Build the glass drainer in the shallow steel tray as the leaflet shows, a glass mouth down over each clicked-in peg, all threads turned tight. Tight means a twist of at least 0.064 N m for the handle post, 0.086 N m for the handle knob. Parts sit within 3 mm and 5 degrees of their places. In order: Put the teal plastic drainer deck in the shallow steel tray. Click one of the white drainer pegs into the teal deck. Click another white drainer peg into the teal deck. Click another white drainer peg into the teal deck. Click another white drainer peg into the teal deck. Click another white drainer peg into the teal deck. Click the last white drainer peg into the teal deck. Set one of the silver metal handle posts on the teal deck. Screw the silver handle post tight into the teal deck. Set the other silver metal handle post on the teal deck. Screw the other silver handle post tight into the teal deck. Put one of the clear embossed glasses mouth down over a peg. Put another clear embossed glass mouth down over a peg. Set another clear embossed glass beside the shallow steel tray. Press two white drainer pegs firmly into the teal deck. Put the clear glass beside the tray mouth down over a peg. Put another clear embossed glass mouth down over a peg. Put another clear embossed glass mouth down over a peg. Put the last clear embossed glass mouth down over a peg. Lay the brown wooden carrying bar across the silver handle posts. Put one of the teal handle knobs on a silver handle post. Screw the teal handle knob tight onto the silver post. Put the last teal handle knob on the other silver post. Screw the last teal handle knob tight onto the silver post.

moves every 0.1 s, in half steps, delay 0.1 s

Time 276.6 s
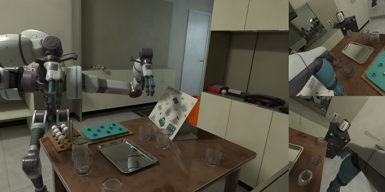C514 R413565472500600500529500404119t521486652i530630654m506630655e293529472 L511570574500600500470500595119t521514652i530370654m506370654e491592680

hold
R500498500 L500498500
R500490500e504510495 L500492500e503500493
R500480500e507514493 L499482503
R498474501e508506494 L498474501e506486491
R499468503e508498497 L498468501e507482488
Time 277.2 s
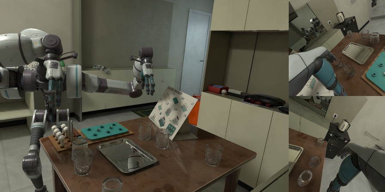C514 R413562472500600500529500404119t521486652i530630654m506630655e295530471 L511567575500600500470500595119t521514652i530370654m506370654e492591678

R501458502e508488502 L500460500e505472489
R501456502e507480503 L501454502500500500500e506464494
R500450500e508480504 L501448502e509462489
R500450500e509482503 L500450500e510466486
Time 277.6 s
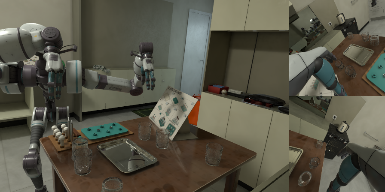C514 R412552473500600500529500404119t521486652i530630654m506630655e296526472 L511558575500600500470500595119t521514652i530370654m506370654e493584676

R500456500e505480504 L499458498e504466492
R500458500497500499500e503474505 L500458500e502462496
R500454500e503472505 L500454500e504460495
R500454500500500500500e503470505 L500452500e504462495
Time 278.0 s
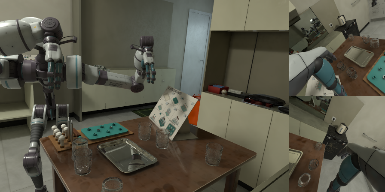C514 R412542473500600499529499404119t521486652i530630654m506630655e298521473 L511548575500600500470500595119t521514652i530370654m506370654e494575674

R499456498e503470505 L500456500e502462496
R500456500e503470505 L500456500e502462496
R500456500e505468504 L500456500e502462496
R500454500e503466505 L500454500e502460496
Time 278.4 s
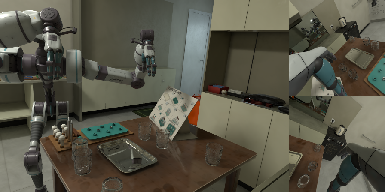C514 R412532473500600499529499404119t521486652i530630654m506630655e298514474 L511538575500600500470500596119t521514652i530370654m506370654e495567673

R500454500e503466505 L500454500e502460496
R500452500e506466506 L500452500499500498500e504460495
R500460500e505472504 L500458500e502466496
R500460500e503470505 L500460500e502464496
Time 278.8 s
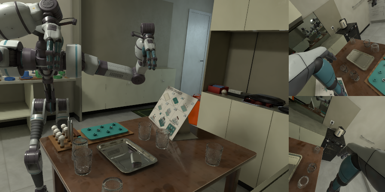C514 R412522473500600499529500404119t521486652i530630654m506630655e299508475 L511528575501600499470501595119t521514652i530370654m506370654e496558672

R500458500e503468505 L500458500e502462496
R500458500e502468506 L500460500e502462496
R500460500e502468506 L500460500e501466497
R500458500e502466506 L501458502e501462497
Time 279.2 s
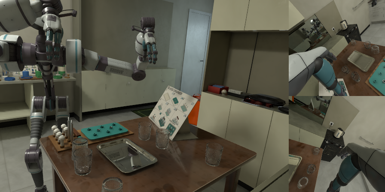C514 R412513473500600500529500404119t521486652i530630654m506630655e300501476 L511519575501600499470501596119t521514652i530370654m506370654e496550671

R500450500497500499500e503462508 L501452502e501458497
R501454502e501462509 L498454501e502458499
R499456503e501466509 L498456501e502460499
R498458501e501468509 L500460500e500464500
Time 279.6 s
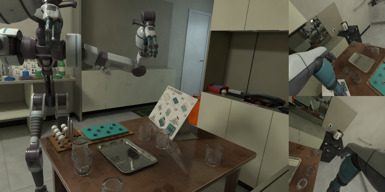C514 R412503473500600499529499404119t521486652i530630654m506630655e300493477 L511510575501600499470501596119t521514652i530370654m506370654e496541670

R500456500e501464512 L500456500498500501500e500462500
R500458500e501464512 L501458502e498462501
R501462502e499468513 L501462502e498462501
R501460502e500468514 L500462500e498460501
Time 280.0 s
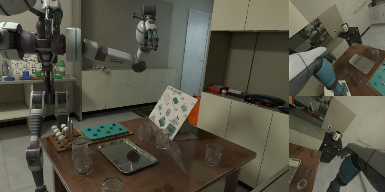C514 R412494473500600499529499404119t521486652i530630654m506630655e301485480 L511501575500600499470501596119t521514652i530370654m506370654e496533670

R500462500e501470516 L500460500e498458501
R499466498e500472517 L500464500e498460504
R501476497e498478518 L500472500e496468505
R501486497502500499500e498488518 L502482499502500499500e495476503
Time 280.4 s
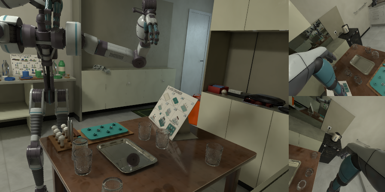C514 R412486473500600499529499404119t521486652i530630654m506630655e301479484 L511493575500600499471501596119t521514652i530370654m506370654e496524671

R501494497503500501500e503502512 L501490497e496486498
R501504494e508516504 L501500497e499498496
R502508496 L501504497501500502500e501504494
hold
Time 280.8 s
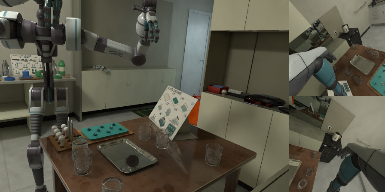C514 R412487472499600501529501404119t521486652i530630654m506630655e301482485 L511492574500600500471500596119t521514652i530370654m506370654e496523671

hold
L499496503
hold
Le500492510
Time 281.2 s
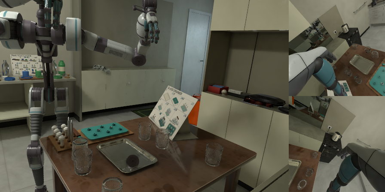C514 R412486472500600500529500404119t521486652i530630654m506630655e302481485 L511492574500600500471500596119t521514652i530370654m506370654e496523670

Le498484518
Le497482521
Le497482521
R498500501 L498500501e497480521
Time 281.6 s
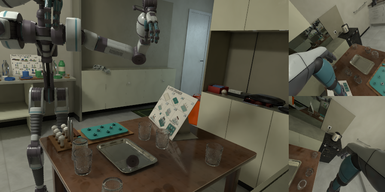C514 R413486472500600500529500404119t521486652i530630654m506630655e302481485 L512491574500600500471500596119t521514652i530370654m506370654e495519675

Le496484519
L499496498e497484517
Le496484519
Le496484519
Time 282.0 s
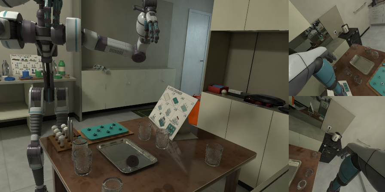C514 R412486472500600500529500404119t521486652i530630654m506630655e301481486 L511491574500600500471500596119t521514652i530370654m506370654e495515679

Le497484517
Le497484517
Le497484517
L500500500e495484518
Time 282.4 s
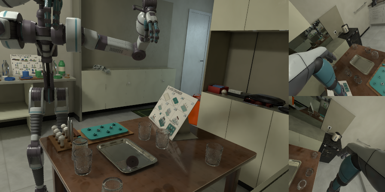C514 R412486472500600500529500404119t521486652i530630654m506630655e302482485 L511492574500600500470500596119t521514652i530370654m506370654e494512682

Le496484515
Le495482518
L500504500
Le498484511
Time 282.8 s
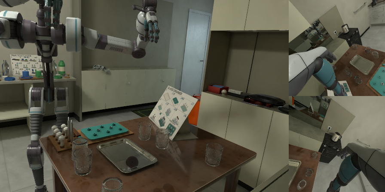C514 R412487472500600500529500404119t521486652i530630654m506630655e301481485 L511492575500600500470499596119t521514652i530370654m506370654e493508685

hold
hold
hold
hold
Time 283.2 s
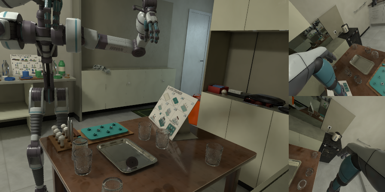C514 R412486472500600500529500404119t521486652i530630654m506630655e302481485 L512491574500600500470500596119t521514652i530370654m506370654e493507686

hold
hold
L499502498
L491516497499504498500t500498500i500501500m500501500
L482534495499510498500t500492502i500505501m500503500e490510517
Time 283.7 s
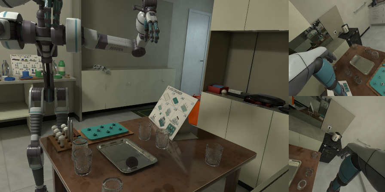C514 R412486472500600500529500404119t521486652i530630654m506630655e302481485 L511492574500600500471500596119t521514652i530370654m506370654e493507687

L472556495500518500500t500497501i500502501e483516528
L465572495500522500500t500501500i500499500m500501500
L458586492500526500500
L456592491499528503500
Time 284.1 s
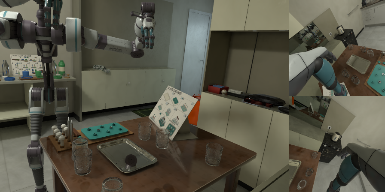C514 R412486472500600500529500404119t521486652i530630654m506630655e301481485 L505505573501600500484500599118t521511653i530372654m506372654e489512693

L454592490499528503500
L453592488498528501500e480522523
L454594490498528501500e479518526
L454594490500528500500e483518518
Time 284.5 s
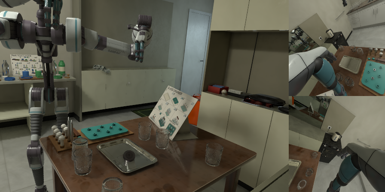C514 R413486472500600500529500404119t521486652i530630654m506630655e302482485 L494525570500600500506500600119t521512653i530372654m506372654e484517698

L454590490498528501500e486514515
L453596491500530500500e489510512
L456596491500530500500e493506507
L456592489498528501500e497502502
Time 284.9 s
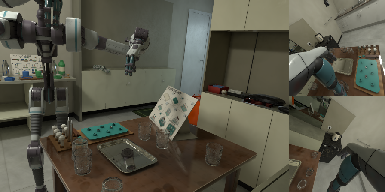C514 R412486472500600500529500404119t521486652i530630654m506630655e301480486 L484545568501600500527500596119t521512653i530372654m506372654e482519700

L454596490499528503500e502498499
L454592490498528501500
L454592490500528500500
L454594490500528500500
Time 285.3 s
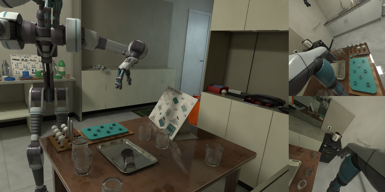C514 R412486472500600500529500404119t521486652i530630654m506630655e302481485 L474565566500600500547500588119t521512653i530372654m506372654e484518698

L454594490500528500500
L454594490498528501500e525476466
L453592488498528501500
L453592488500528500500
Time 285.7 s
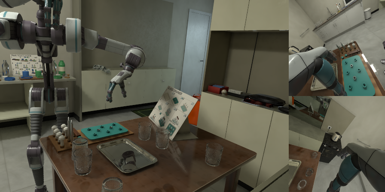C514 R412486472500600500529500404119t521486652i530630654m506630655e302480485 L464585564500600500565500576119t521512653i530372654m506372654e489513691

L452594489500528500500
L455590487498528501500
L463576489498524501500
L473562492498518501500
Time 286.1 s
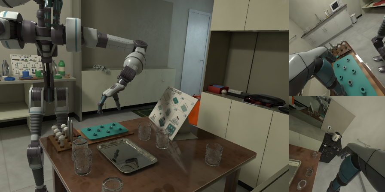C514 R412486472500600500529500404119t521486652i530630654m506630655e302481485 L454605562500600500579500561119t521512653i530372654m506372654e499502672

L485550496
L494540499500502500500
L498524501
hold
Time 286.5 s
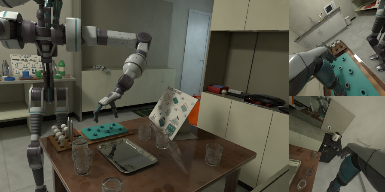C514 R412486472500600500529500404119t521486652i530630654m506630655e302481485 L451615561500600500582500557119t521512653i530372654m506372654e503493657

hold
hold
hold
hold
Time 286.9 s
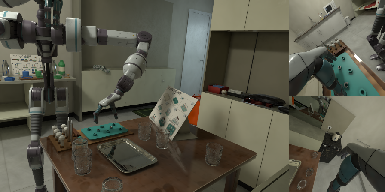C514 R412486472500600500529500404119t521486652i530630654m506630655e302481485 L451615561500600500582500557119t521512653i530372654m506372654e503493658

L499500498
hold
L499498498
hold
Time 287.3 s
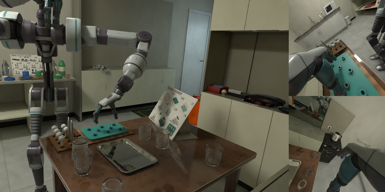C514 R412486472500600500529500404119t521486652i530630654m506630655e301481485 L451615561500600500582500557119t521512653i530372654m506372654e503493657

hold
hold
L497520499498502501500
L496540501
L496548498499502503500
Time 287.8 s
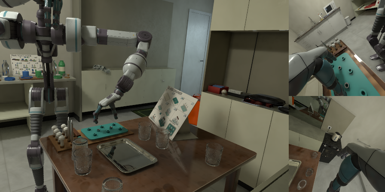C514 R412486473500600500529500404119t521486652i530630654m506630655e301481485 L451618561499600499583501556119t521512653i530372654m506372654e504490651

L496546498498502504500
L497540499
L498532501e503502469
L500516500e502494474
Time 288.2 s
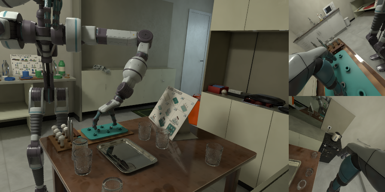C514 R413486472500600500529500404119t521486652i530630654m506630655e302481485 L450627561498600499583503556119t521512653i530372654m506372654e505491642

L500506500e500496490
hold
hold
hold
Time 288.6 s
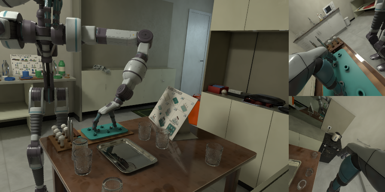C514 R412486472500600500529500404119t521486652i530630654m506630655e301481486 L450628561498600498583503556119t521512653i530372654m506372654e505491641

hold
L501500502
hold
L501500502
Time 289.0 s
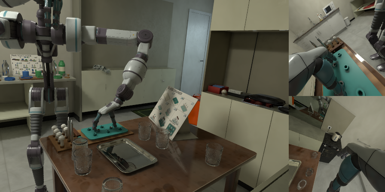C514 R412486472500600500529500404119t521486652i530630654m506630655e301481486 L450628561498600498583503556119t521512653i530372654m506372654e505491641

hold
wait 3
L501502497
L499506496
L499508498502500499500
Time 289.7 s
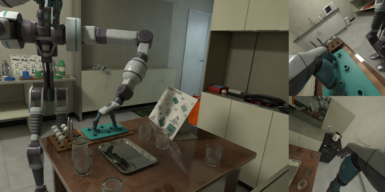C514 R412486472500600500529500404119t521486652i530630654m506630655e301481486 L451629561498600498583503556119t521512653i530372654m506372654e505491640

L498508501
L500506500
L500500500
hold
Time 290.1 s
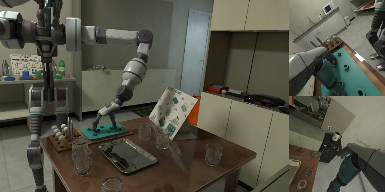C514 R412486472500600500529500404119t521486652i530630654m506630655e301481486 L450630561498600499583502556119t521512653i530372654m506372654e505491639

hold
hold
hold
hold
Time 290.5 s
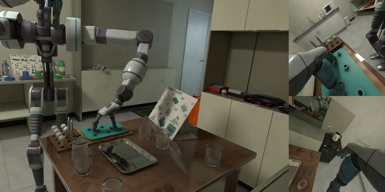C514 R412486472500600500529500404119t521486652i530630654m506630655e301481486 L450630561498600499583502556119t521512653i530372654m506372654e505491639

hold
Lt500496501i500504501m500504500
Lt500493501i500507501m500508500
Lt500490500i500510500m500511500
Lt500489500i500510499m500511500
Lt500489499i500510499m500511500
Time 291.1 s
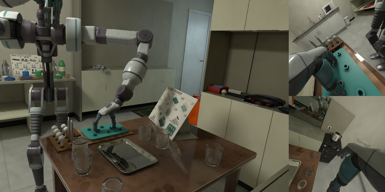C514 R412486472500600500529500404119t521486652i530630654m506630655e301481486 L450630561498600499583502556100t522502653i530382655m506382654e505491639

Lt500499500i500500501m500501500
Lt500491502i499503502m500502501
Lt501484502i499508501m500504500
Lt501479502i499512501m500506500
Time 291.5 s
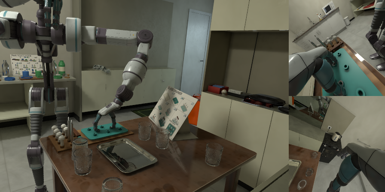C514 R412486472500600500529500404119t521486652i530630654m506630655e301481486 L450629561498600499583502556098t521501653i530384655m505383655e505491639

hold
Lt501480501m501508500
Lm502509500
hold
hold
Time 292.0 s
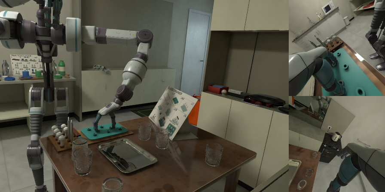C514 R412486472500600500529500404119t521486652i530630654m506630655e301481486 L451629561499600499583501555094t521499654i531387656m505382654e505491639

L500476500
L501448502
L508420497e491502590
L517406496500496500500t501488499i499509499m500507500e485534624
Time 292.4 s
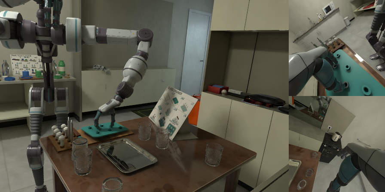C514 R412486472500600500529500404119t521486652i530630654m506630655e301481486 L451620560498600499583502555070t522483655i529394656m506391654e505490649

L535414491500486500500t500490498i500509498m500507499e474558626
L545426481501476502500t499512499i501496499m499500500
L536458485501480502500
L514488493
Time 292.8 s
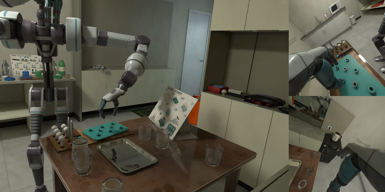C514 R413485473500600500529500404119t521486652i530630654m506630655e301481486 L458605557498600498576503565073t521487654i530394655m506393654e500501670

Lm500499500
hold
hold
hold
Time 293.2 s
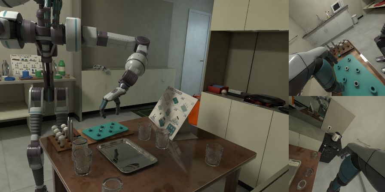C514 R412486472500600500529500404119t521486652i530630654m506630655e301481486 L458605557498600499576503565080t521492653i530392655m505392654e500501670

L488512511500498500500t500503500i500497500m500497500
L476526518502494499500t500506500i500494500m500494500
L471538525502492496500t500509500i500491500m500491500
L472540523502492496500t500511500i500490500m500489500
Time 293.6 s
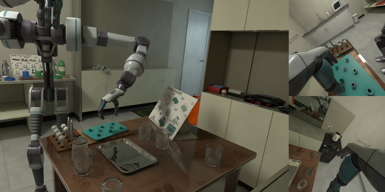C514 R413486472500600500529500404119t521486652i530630654m506630655e301481486 L454610560499600500573501568091t521498653i530386655m505386654e499502671

L481538515t500511500i500490500m500489500
L492534506t500511499i500490499m500489500
L500520500
hold
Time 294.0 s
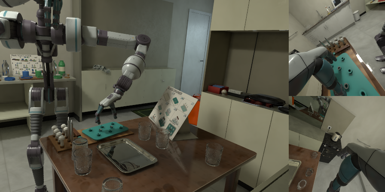C514 R412486472500600500529500404119t521486652i530630654m506630655e301481486 L452617562500600500572500570118t521511653i530373654m505373655e501497665

hold
hold
hold
hold
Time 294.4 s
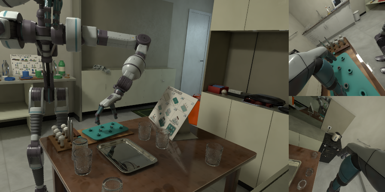C514 R412486473500600500529500404119t521486652i530630654m506630655e301481486 L452616563500600500572500570119t521512652i530373654m505372654e501498666

L499502498
L498502497
hold
hold
